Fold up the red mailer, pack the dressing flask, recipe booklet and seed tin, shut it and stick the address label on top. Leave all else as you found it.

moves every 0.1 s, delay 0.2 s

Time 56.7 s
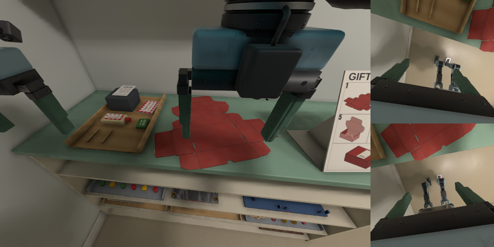C541 R511538284500600501600500495110e586503275 L426545294500600500600500495110e375490237

hold
B501498499
B503492497
B506484495
B509477493
B511472490
B512469489
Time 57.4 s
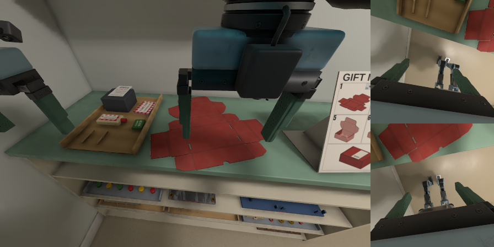C541 R511538284500600501600500495110e584503275 L426545294500600500600500495110e373490236

B513468489
B512470490
B510474491
B508480493
B505487496
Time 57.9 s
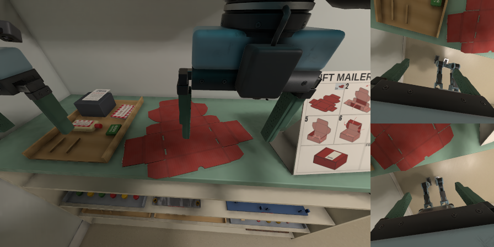C541 R511538284500600500600500495110e584503275 L426545294500600500600500495110e373490236

hold
hold
hold
B500499500
L500499501
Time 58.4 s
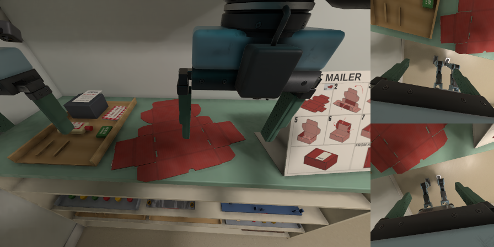C541 R511538284500600501600500495110e586503275 L426545294500600500600500495110e375490237

L498499500500498500500
L493499499501497499500
L489498499501497498500
L488498499501496498500e493505490
L487498499501494497500e492505487
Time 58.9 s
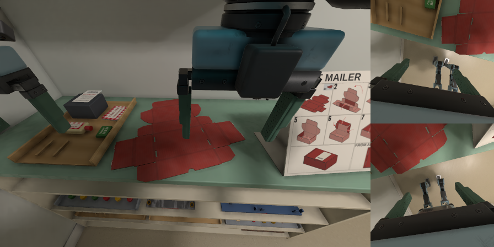C541 R511538284500600501600500495110e586503275 L423545294502600501600498499110e373492235

L485497499502493497500e490507486
L482497498502493496500e488510486
L480499497501493496500e487512485
L479500497501492495500e486515485
L479501497502491494500e485518484
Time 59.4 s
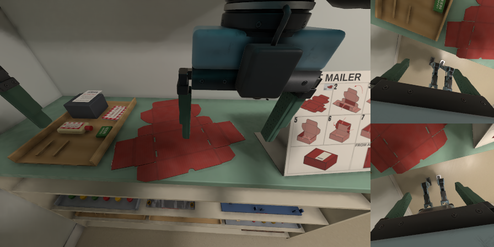C541 R511538284500600501600500495110e586503275 L414544293509600504599491512110e367497227

L480503497502491493500e485520484
L481505496501492493500e485522486
L482506496500493493500e485525488
L483508497500493492500e486527489
L485510497500493491500e486530491
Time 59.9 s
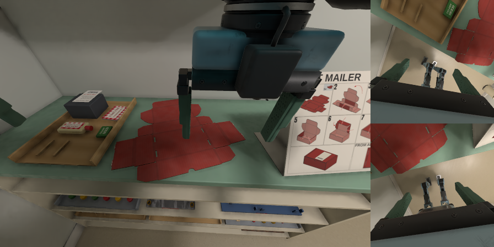C541 R511538284500600501600500495110e586503275 L403546291522597509594477527110e358508219

L489511498500495491500e487530494
L492512499499496491500
L495513501499497491500
L499514503499498491500e491534505
L503514504499500492500e493533511
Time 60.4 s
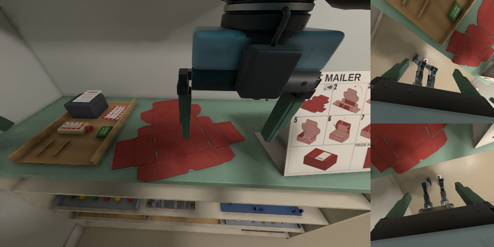C541 R511538284500600501600500495110e586503275 L399552290536593510586462534110e352525217

L506513506498501492500e495531515
L510512507498502493500e497528518
L514511508498503494500e498526521
L517509509499505495500e501524523
Re500500500 L519507510499506496500e503520526
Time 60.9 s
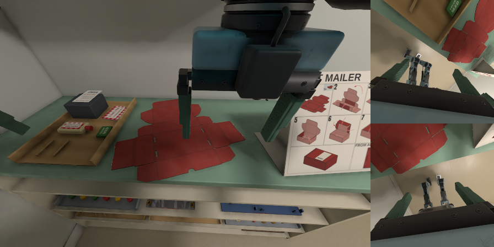C541 R511538284500600501600500495110e586503275 L404559294550586506581451533110e349541225

L522506510499506497500e504517528
L525504511499507499500e506512531
L525503510499508500500e508507532
L526500509499508502500e510502533
L526499508500508503500e511498532
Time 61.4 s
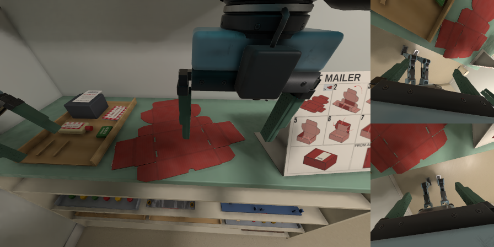C541 R511538284500600501600500495110e586503275 L417562300553585497583449523110e352550240

L526497508500508504500e512495531
L525497507500508506500e513491530
L524496506501507507500e514487528
L522495505502506507500e513484523
L520495504502506508500e514481522
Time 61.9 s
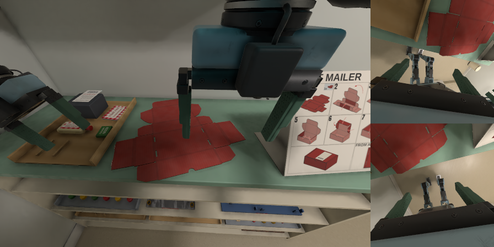C541 R511538284500600501600500495110e586503275 L429560303543590491590458511110e359546257

Re501499499 L518494504502506509500e515480520
L516494503502505509500e515480518
L514494503503504509500e514481515
L512494503503503509500e514477512
L510494502503503510500e513478510
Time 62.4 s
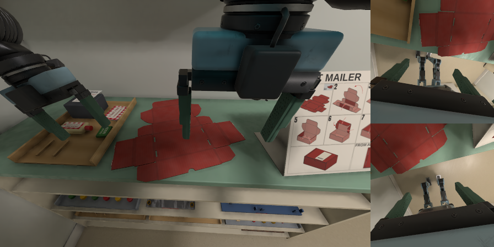C541 R511538284500600501600500495110e586503275 L440557305525596492597475499110e367535267

L508494502503502509500e513481509
L507495502503502508500e512480506
L505495502503501508500e510482504
L504494501503501507500e511483504
L503495501502501506500e509486503
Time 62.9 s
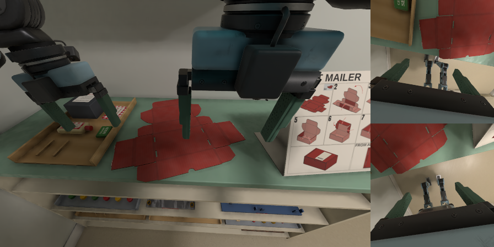C541 R511538284500600501600500495110e586503275 L443554306509600497599491495110e374524272

L502497501502500505500e507489502
L502497501502500504500
L501497500501500503500
L500498500501500502500e503495500
Le502495499
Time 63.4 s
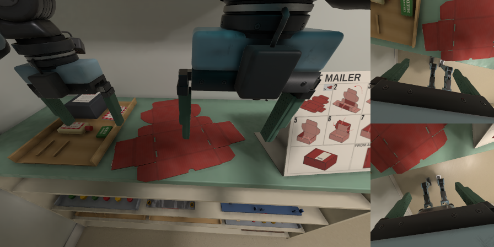C541 R511538284500600501600500495110e586503275 L444552307501600499600499495110e377519273

hold
hold
R504512517502498500500 L505510508502497501500
R508525535503495501460 L509519515503495501460
R511531543503494501460 L510523518504494501460
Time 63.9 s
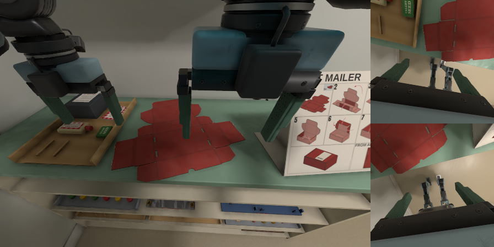C541 R512540287500600502600500496110e587504276 L445553308500600501600500496110e378518274

R511529542504495500460 L509523517504494500460
R509528540504495500460e506519507 L509522516504494500460
R509529540504494501460e506519506 L509522516504494500460
R510529541504494501460e505519506 L510522517504494501460e508503508
R510529541504494500460 L510523517504494501460
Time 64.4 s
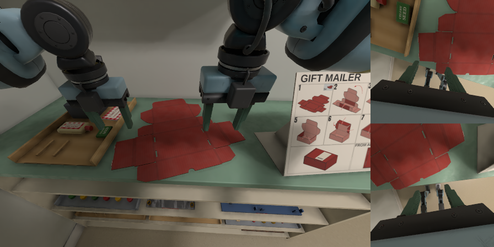C541 R518557311498600508600501508038e590516281 L451567318498600509600501509044e382522279

R510528540505495500469 L509522517505494500463
R509528540505495501500 L509522516505494500500
R509529541504494501500 L509522516504494500500
R510529542504494501500 L509522517504494501500
R509529541504495501500 L508523516504495501500
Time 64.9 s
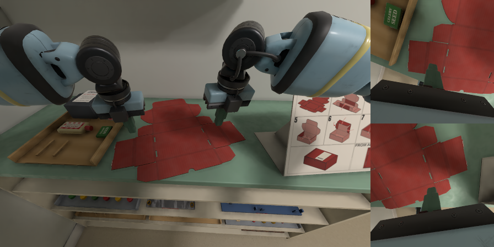C541 R523571331497599514598501517000e591528284 L456578326496599516598501519000e388526284

R507530539504495500500e493515506 L508524515503496500500e510507508
R501535534504496500500 L506524514502497500500
R495537527 L505524512
R494527515501499501500 L503518508
R497513504 L500511503
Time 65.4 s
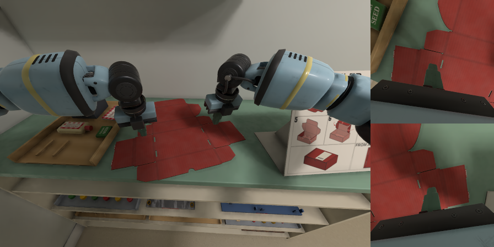C541 R525589351495598519597500525000e586538288 L459591334494598520597501525000e393530288

R499507499501500500500 L500507500
R499507499 L500507499
R499508500 L500508500
R500508500 L500508500
R500505500
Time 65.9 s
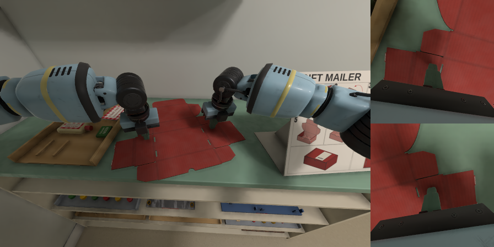C541 R525595352495598520597500525000e585540289 L460596334494598520597501525000e394533289

L500501500
hold
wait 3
L500502500
L500504500
hold
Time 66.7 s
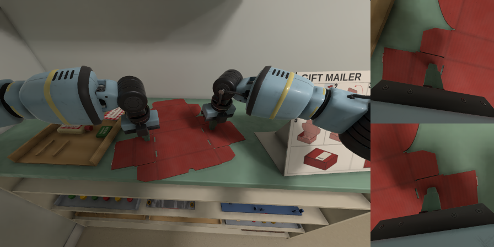C541 R525596352495598520597500525000e585541289 L460597335494598520597501525000e394534289

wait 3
L500503500
L500504500
L500505500
hold
hold
R505503495500503500500 L502505503500503500500
R509504490500507500500 L505505507500507500500
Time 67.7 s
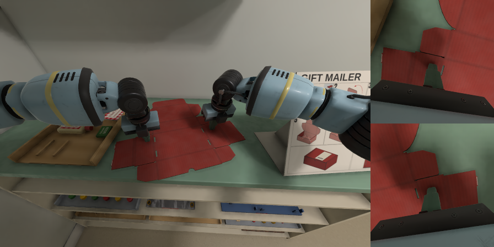C541 R525596352495598521597500525000e585541289 L460598335494598520597500525000e394534290

R514505486499510500500 L509505511500510500500
R516505484499512500500 L511505513500512500500
R516505482499513500500 L513505513500513500500e510502505
R515505481498512499500 L513505512500512500500e511501505
R514504483498511499500 L512505512500511500500e510503505
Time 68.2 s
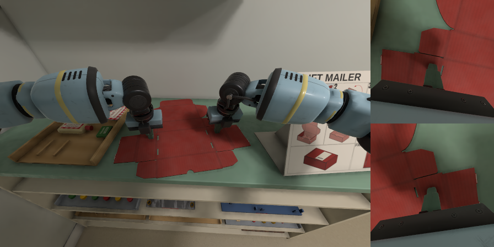C541 R531596345497598522600501507000e594540286 L464598339498598521600501507000e397535292

R511504486499509500500 L510505509500509500500e508504505
R507504492499505500500 L506505506500505499500e504503503
R503503497 L503503504e501502501
R501494500 L501495502e500497499
R503486502 L499487503
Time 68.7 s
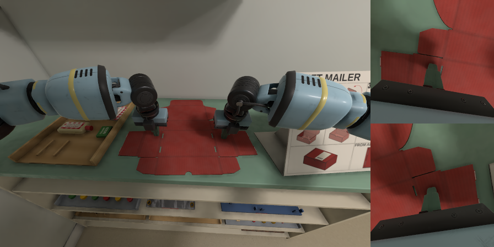C541 R535596339500598521600501495000e598540283 L468598343501598520600500494000e400536293

R514487509 L488487511
R525495517 L477494520
R530501522 L472501524
R528502521 L473502524
R519505512 L483504515
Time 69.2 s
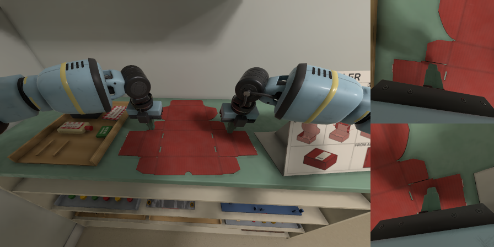C541 R546592346500598520600501495000e601538281 L458594351501598520600500495000e398535291

R507507504 L495506505
R501508500 L499508500
R500508500 L499509500e501500501
R501509500 L499509500
R501509500 L500507500
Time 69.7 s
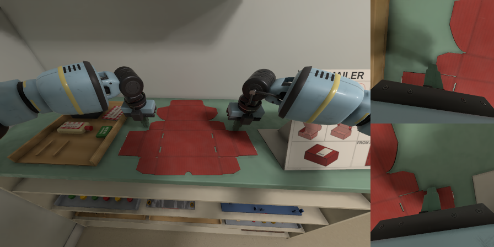C541 R549596348500598521600501495000e602541281 L455598354501598520600500494000e397537291

L500505500
R501507500
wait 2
Re498494501
Re498486500
Re496482500 Le499503500
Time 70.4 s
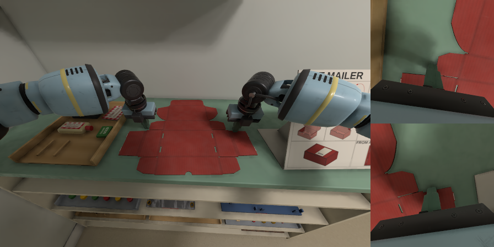C541 R549596349500598521600501495000e602540281 L455599354501598521600500494000e396537292

Re495482500
R500508499e495481499 L500505500
Re493482500
Re493482499
hold
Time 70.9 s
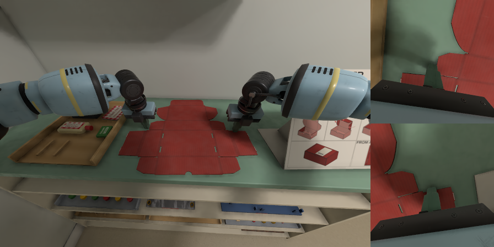C541 R549596349500598522600501495000e600529281 L455599354501598521600500494000e396538292

hold
hold
R499502502502500499500
R497498506505499499500
R494497511509498500500
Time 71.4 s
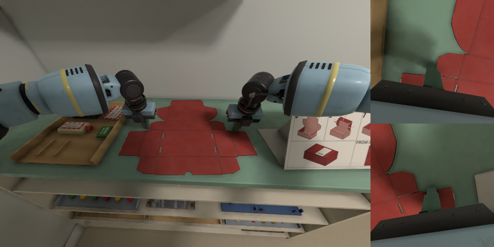C541 R549596349501598522600501495000e599526280 L455599354501598521600500494000e396537292

R493498512512497500500e500494498
R494499512513497499500
R494500512512498499500
R496503508508499500500
R498506503503499500500
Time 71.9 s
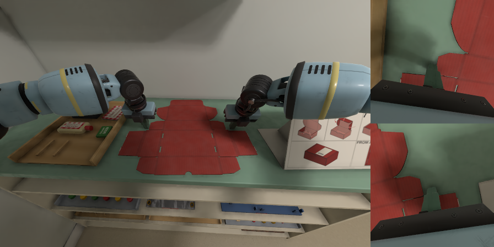C541 R546595354501592540600499499000e598524280 L455598354501598521600500495000e396537292

R499507500
R499507500
R499510500
R499513500
hold
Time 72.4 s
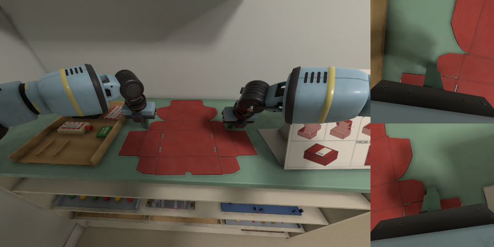C541 R545596356501589545600499500000e598524280 L455599354501598521600500495000e396537292

hold
R498512502 L497503504499497500500
R496510504 L495502507499495500500
R492510505 L500502507500496500500
R488510505 L507502505500498500500
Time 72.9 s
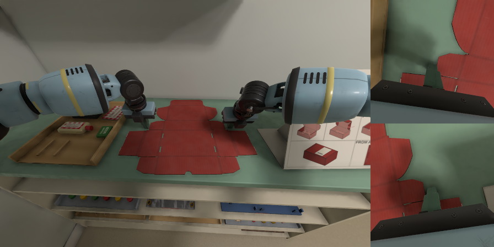C541 R545596356502589545600499499000e598525281 L454599355500598521600500499000e397538292

R487510504 L508502503
R490510503 L505502502
L503502502
hold
hold
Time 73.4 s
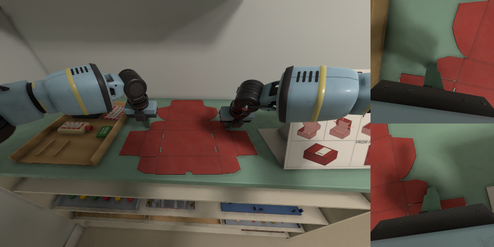C541 R543596357503589545600497499000e595525282 L456599356499598521600501500000e399538293

L504502502
R491510503
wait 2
R490507503500499505500 L504500502500500497500
R490505503500499507500 L505497502500500495500
R490501503500499508500 L506493501500501493500
R489496502500498509500 L507489500500501492500
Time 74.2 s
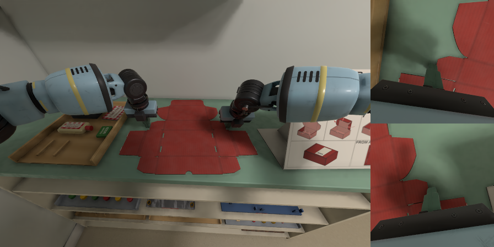C541 R543596356501590544600500498000e596525281 L456598356501598521600499501000e398538293

R488489501500498509500 L510486499500501492500
R487484500500499507500 L513484499500501493500
R488488500500499505500 L512490499
L508498499500501497500
L506503499
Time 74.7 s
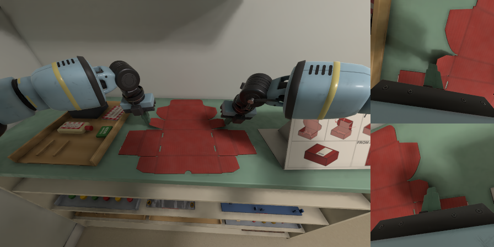C541 R541590357492589544600509499000e599525280 L458591356510597521600490500000e396537291

hold
R494502499 L504503499
R502503499500499499500 L497504499499500501500
R510505499500499497500 L489506499499500504500e498498499
R513510500500500496500 L487511499500500504500e496499498
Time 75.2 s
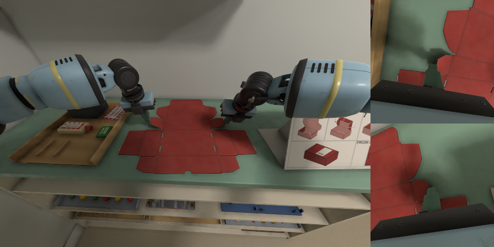C541 R541591357492589544600509500000e599525279 L457591356509597521600491500000e395537291

R511516499 L490515499
R503517499500500502500 L496517500500500499500
R497512500500500506500e504505499 L502513501500500495500
R490509500500500510500e506507498 L509506501500500490500
R485508500499500513500 L512502501500500487500
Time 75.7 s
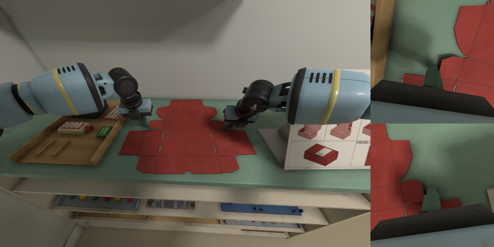C541 R545596357491589545599510499000e601527279 L454599356511597521599489500000e393539291

R482503500498499517500 L511496501500501484500
R482497500499499519500 L508490502500500483500
R479491500500499518500 L512485501500500483500
R477485500500499515500 L520484499500501485500
R473485500500499509500 L526488499
